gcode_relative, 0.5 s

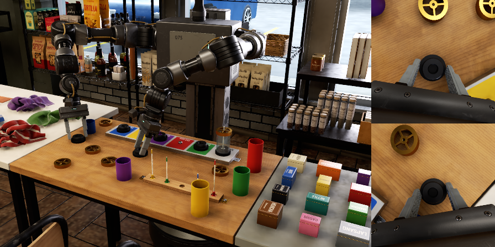R 573 -323 24, 27 27 -93, 71 -71 0, 53. L 583 -34 24, 27 -26 -93, -70 -71 0, 54. Base. Camera 1736 604 669, -86 -34 -38, -37 93 1

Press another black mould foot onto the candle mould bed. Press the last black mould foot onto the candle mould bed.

T1 G91 G1 X0.0 Y0.0 Z0.0 A0.0 B-0.2 C0.0 S35.0
T2 G91 G1 X-0.2 Y0.1 Z-0.4 A0.0 B0.0 C0.0 S33.8
